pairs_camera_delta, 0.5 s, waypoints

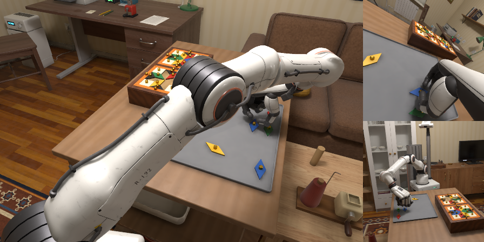R 265 -1 882, -2 78 63, -64 -50 59, 5, tips 24 48 155, 25 86 157, 8 61 105, -14 57 93, -30 56 84. Base. Camera 578, 3 -77 -63

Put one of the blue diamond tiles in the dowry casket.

position x=-1 y=+10 z=+8 grip=-5 thumb thumb_x=+0 thumb_y=+4 thumb_z=+0 index index_x=+0 index_y=-4 index_z=+0 middle middle_x=+0 middle_y=+0 middle_z=+0 ring ring_x=+0 ring_y=+0 ring_z=+0 little little_x=+0 little_y=+0 little_z=+0 | base forward=+0 left=+0 turn_left=+0.0
